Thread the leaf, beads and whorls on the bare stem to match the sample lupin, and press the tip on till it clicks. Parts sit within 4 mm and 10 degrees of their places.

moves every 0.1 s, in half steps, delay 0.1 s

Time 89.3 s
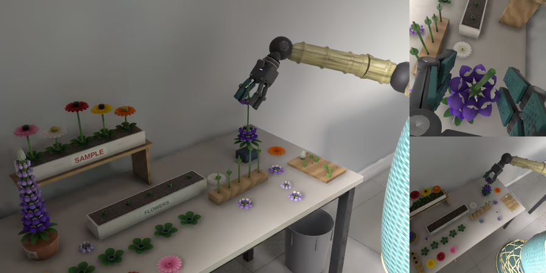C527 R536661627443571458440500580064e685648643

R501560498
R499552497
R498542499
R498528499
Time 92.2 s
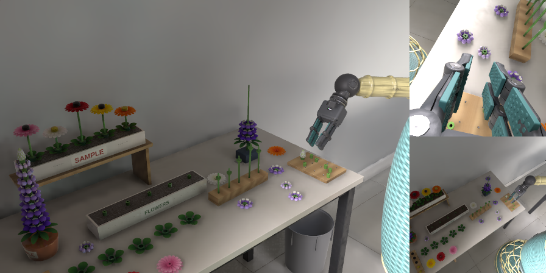C527 R597687591448571452432499573026e746660633

R545556460498496499500
R528552473
R516544484
R506530492501498498500
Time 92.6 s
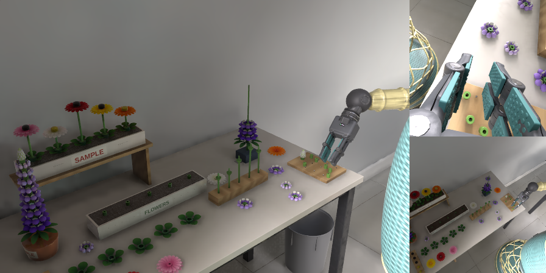C527 R604698584449570451430500572026e753663629

R501518498
R500506500
hold
hold
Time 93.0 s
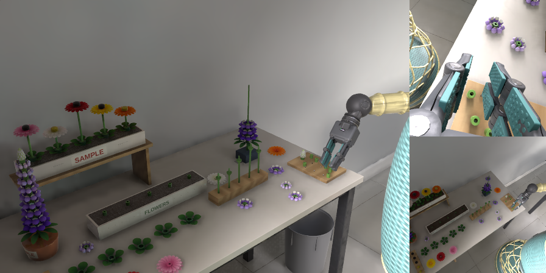C527 R605701584450571451430500571026e753664629

hold
R497504501500500500492
R497510501
R498518499
R500522500
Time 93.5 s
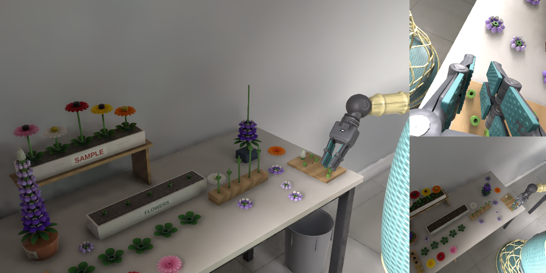C527 R604702584450571451430500571018e752665629

R499522502
R497520501
R498514499
R500508500
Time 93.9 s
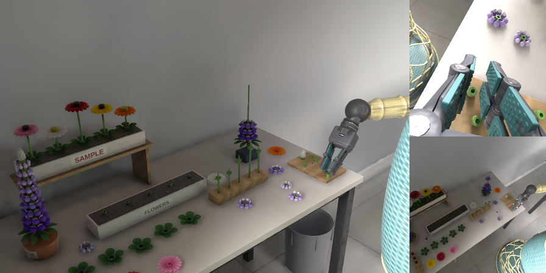C527 R604707585450571451430500571018e752666629

hold
hold
R498500499500500500491
hold
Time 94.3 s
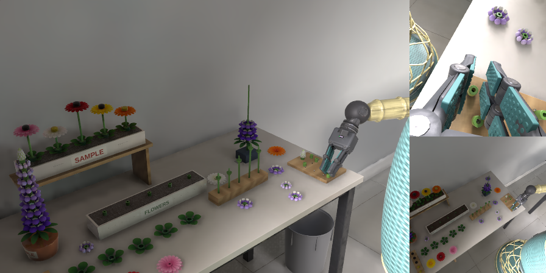C527 R604707585450571451430500571018e752666629

hold
hold
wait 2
R500492500
R497484501
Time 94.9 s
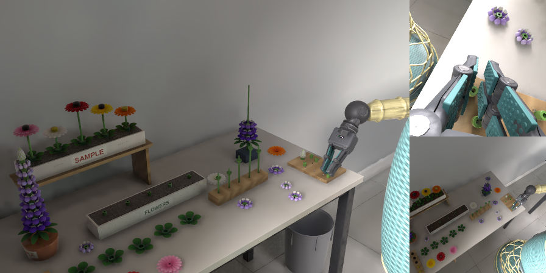C527 R604707585449571451430500571012e752666629

R492468504e492496504
R483454510500502500500
R469442520
R456432528500502500500
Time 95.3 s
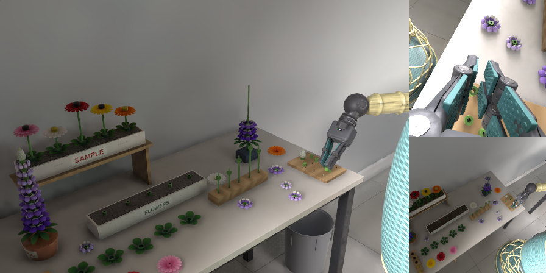C527 R601698587449571451431500572012e749663631

R446428533500504500500
R442426535
R439424538500504500500e440480524
R439424538500504500500e441476522
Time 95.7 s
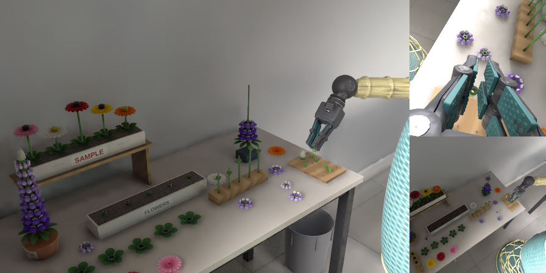C527 R589681595448571452432500574012e736658636

R439428538500504500500e442470521
R439426538502504501500e439470518
R438426537502504501500
R439426536500504500500
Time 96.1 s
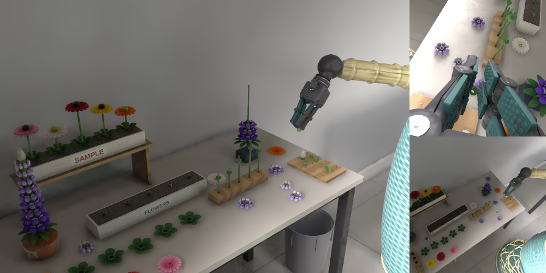C527 R575665603447571454434500575012e722651640

R441426537499506502500
R441426537
R441426539502504501500
R439426538503504499500
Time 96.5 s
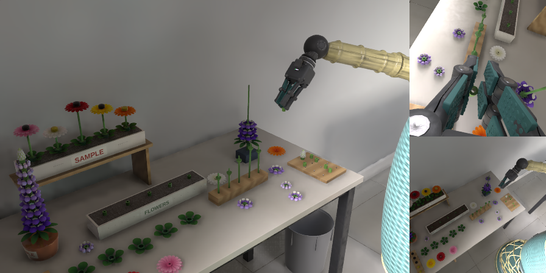C527 R562649612446571455436500577012e709643642

R438428537500506500500
R437432539
R434442542502504501500
R435454540502504501500
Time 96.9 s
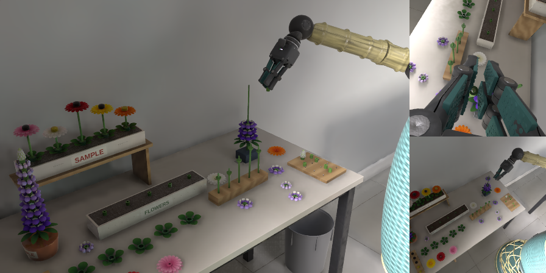C527 R549634620445571456438500579012e693634642

R443472536e442488496
R453492529e453500497
R466506520
R482512512500502500500
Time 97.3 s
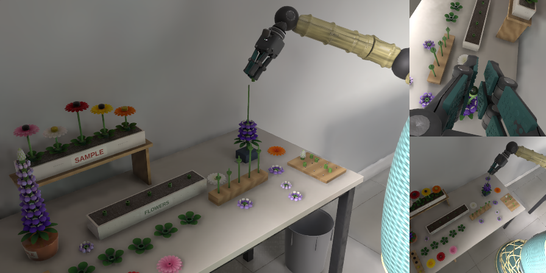C527 R538631627444571457439500579012e683632641

R492512504
R497508501
R500504500
hold
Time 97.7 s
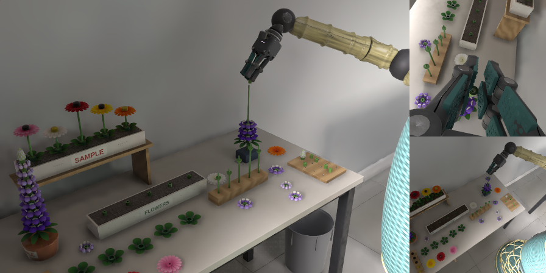C527 R537633628444571457440500580012e682633641

hold
R498500499
hold
R497502498
R494504498
R494506498
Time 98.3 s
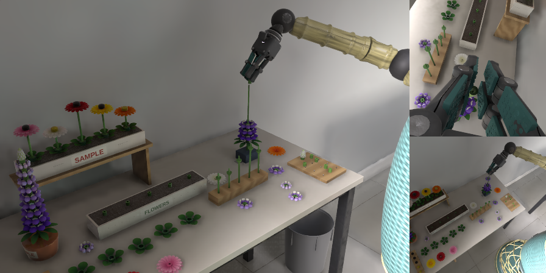C527 R537633627444571457440500580012e681633641

R497508498
R500508500
R500508500
hold
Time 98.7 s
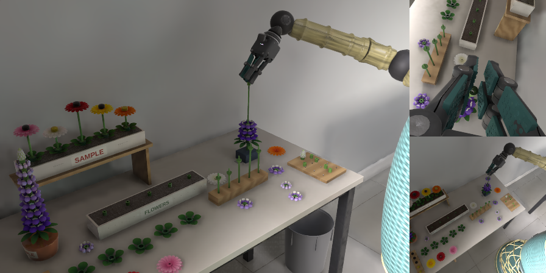C527 R536635627444571457440500580012e681634641

hold
hold
R500500500
hold
R500506500
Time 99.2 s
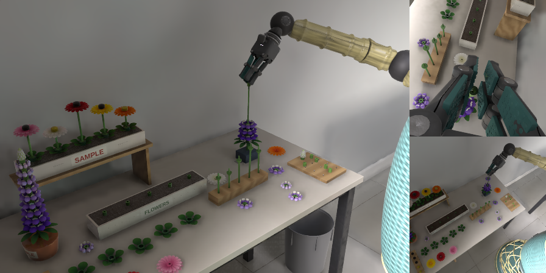C527 R536635627444571457440500580012e681634641

R501512498
R501528498
R500548500
R498568499500500500500
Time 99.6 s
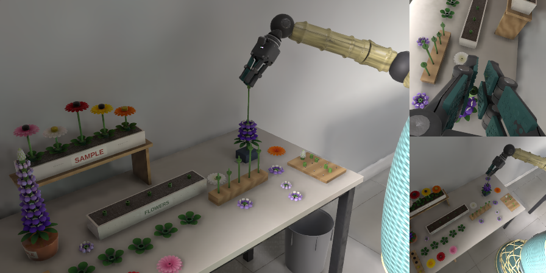C527 R536640627444571457440500580012e683637642

R498582499
R501588498
R500588500
R500580500
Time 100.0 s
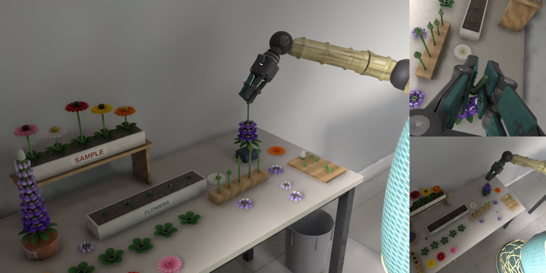C527 R536658627444571457440500580012e685646643

R501566498
R501546498
R500526500e503518499
R498512499500500500510e503512499
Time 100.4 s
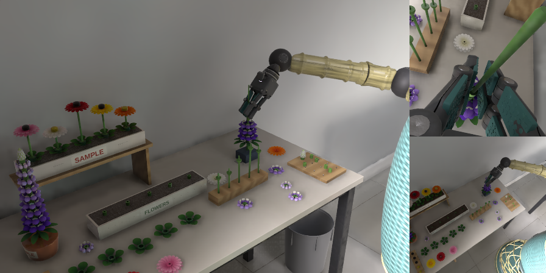C527 R536670628443571457440500580012e686652643

Re500504500
R501500498
hold
hold
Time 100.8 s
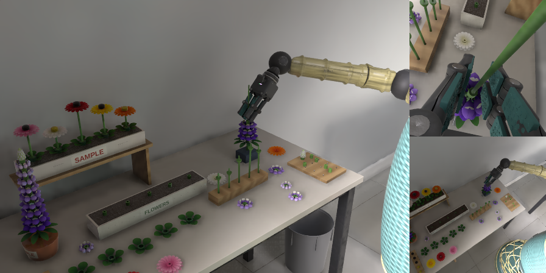C527 R536672627443570457440500580022e687653643

hold
R503496502
R510492507
R524484519
R538480529
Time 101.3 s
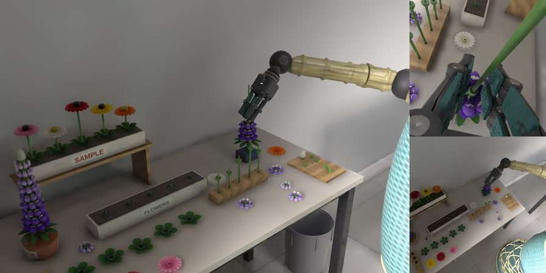C527 R538670629443571457440500580022e689652643

R548478543
R547484555500500500540
R537502567500500500540
R521522571500498500540
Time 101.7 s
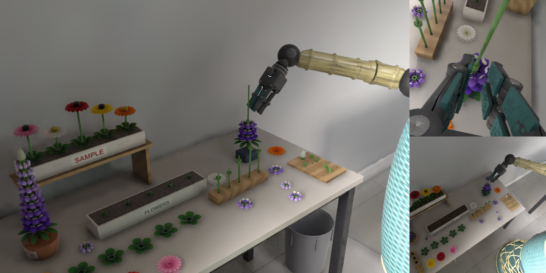C527 R548667639443570458440500580034e696651643

R503544573501498498529
R489558572501498498500
R478568567500498500500
R473570567500498500500
